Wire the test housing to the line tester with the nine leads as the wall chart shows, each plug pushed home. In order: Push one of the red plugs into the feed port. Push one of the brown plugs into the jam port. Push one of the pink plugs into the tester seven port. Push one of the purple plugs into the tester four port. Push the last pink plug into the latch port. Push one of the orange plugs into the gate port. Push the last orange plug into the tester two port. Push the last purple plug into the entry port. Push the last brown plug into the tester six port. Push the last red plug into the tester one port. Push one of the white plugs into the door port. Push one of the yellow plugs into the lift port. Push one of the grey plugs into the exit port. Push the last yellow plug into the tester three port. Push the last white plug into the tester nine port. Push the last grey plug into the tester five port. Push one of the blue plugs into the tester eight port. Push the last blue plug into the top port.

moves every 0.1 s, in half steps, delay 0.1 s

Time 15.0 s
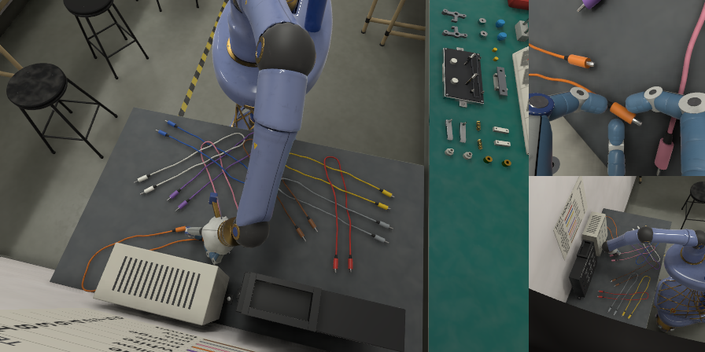C566 R464699293448585510584553485025t500480632i518509632m482510632e511592345

Rm499501500
Rt500499500
Rm499501501
Rm499502501
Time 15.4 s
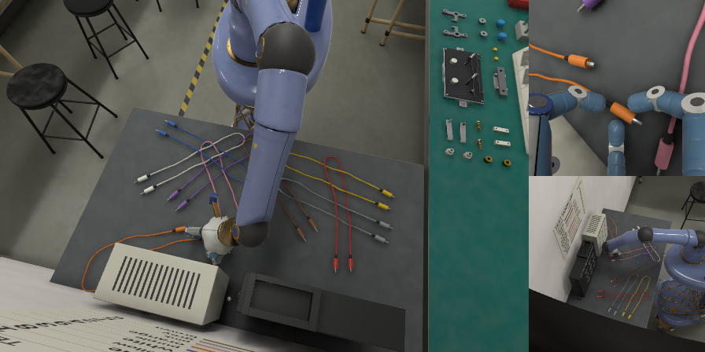C566 R464699293448585510584553485027t500478633i519510632m481510632e511592345

R500496500
R499492498
R499480498
R500464500m500499500
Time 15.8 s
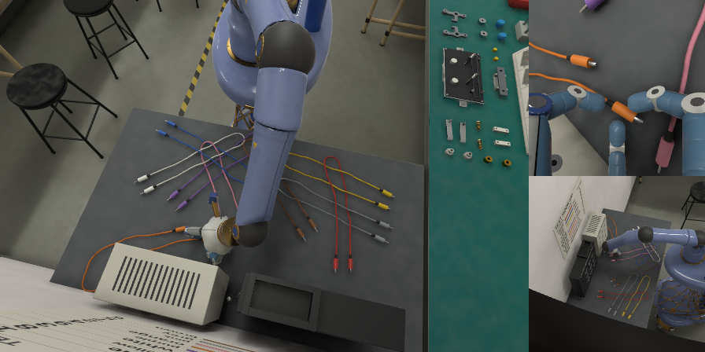C566 R464697293448585510584553485028t500478633i519510632m480512633e510591346

R506454501496504501500
R514454499490510503500
R526464498481518504500t500505500i496498500m505497499
R539476496472526503500
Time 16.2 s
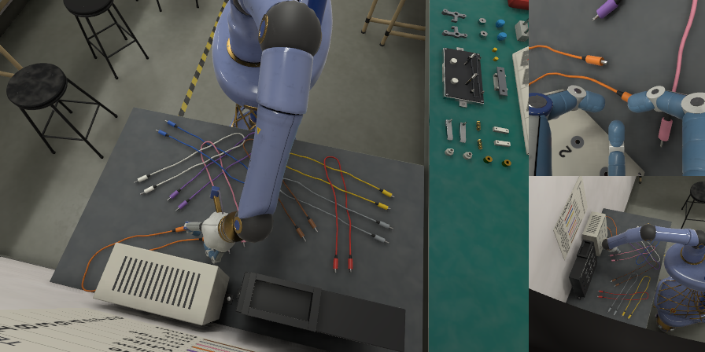C566 R467688293448585506581552475027t500479633i518510632m481511633e514584350

R549486496464530502500i496498500m505498500
R555494497461534501500t500499500i499500500m501500500
R556496496459536498500t500502498i496498497m504498497
R556498496459536495500t500500499i499500500m500499500
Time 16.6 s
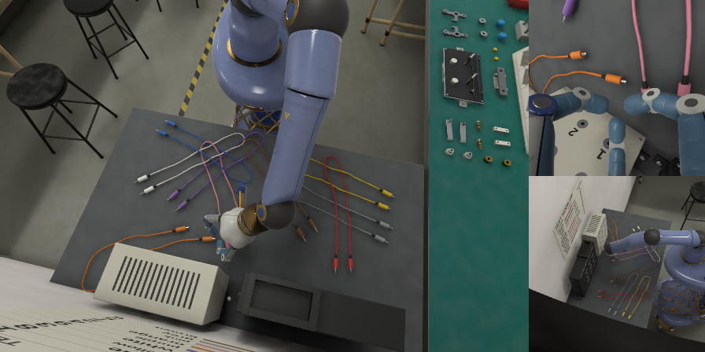C566 R478687291447585495571540442018t500482632i514508632m486509632e525581355

R556498496460536492500t500503499i496497498m505497498
R556498496460536489500t500506497i492495495m508495495
R555498497461536487500t500500501i500500501m500500501
R555498497461536487500t500500501i500500501m500500501
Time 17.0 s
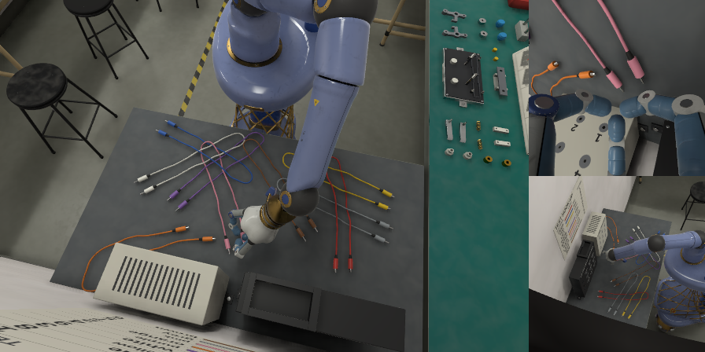C566 R489686290450585484556518419007t500486630i509505629m491505629e533580359

R556498496461536484500t500498503i505503504m495503504
R556500496463536480500
R556500496464536477500
R556498496465536476500
